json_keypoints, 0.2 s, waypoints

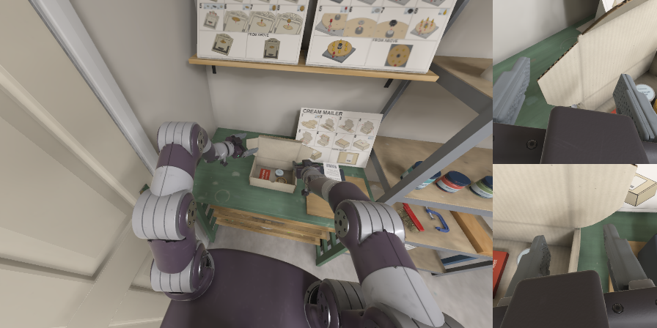R 589 -120 146, 86 13 -49, 22 -97 13, 57. L 614 142 204, 78 -56 -30, -63 -74 -26, 89. Base. Camera 18 18 736, 65 15 -75, 23 -97 0
{"right": {"points": [485.4, -135.1, 205.3, 580.1, -82.3, 141.1, 597.2, -156.8, 151.3]}, "left": {"points": [520.6, 208.8, 239.9, 579.5, 102.2, 189.8, 647.7, 182.2, 217.7]}, "base": [0.0, 0.0, 0.000]}

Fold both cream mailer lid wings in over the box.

{"right": {"points": [492.5, -170.8, 209.8, 582.3, -91.2, 163.6, 616.2, -176.1, 175.2]}, "left": {"points": [544.4, 224.9, 232.0, 592.7, 109.5, 190.6, 665.6, 190.1, 193.8]}, "base": [0.1, 0.0, 0.000]}
